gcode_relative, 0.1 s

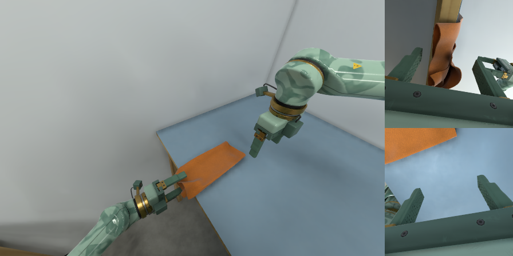R 439 -232 977, -1 0 -100, 47 -88 0, 90. L 415 19 823, 50 -87 -7, 3 -7 100, 84. Base. Head -3 43. Camera 183 -4 1298, 73 -4 -68, -5 -100 0

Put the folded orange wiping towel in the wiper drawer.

T2 G91 G1 X-0.6 Y0.9 Z0.9 A0.0 B0.0 C-0.2 S83.9
